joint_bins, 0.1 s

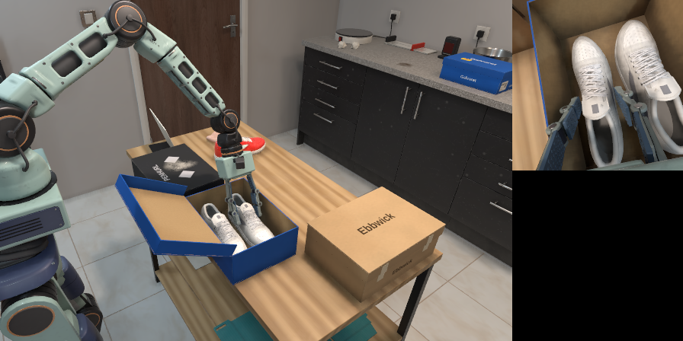R joints -21 61 -30 94 3 31 94, 552 -126 61, 0 -42 -91, -100 2 0, 60. Torso joints 453. Base. Camera 81 -853 762, 48 70 -53, 83 -56 2

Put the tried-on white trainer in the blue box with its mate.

128 128 128 128 128 128 128 117 128 128 128 128
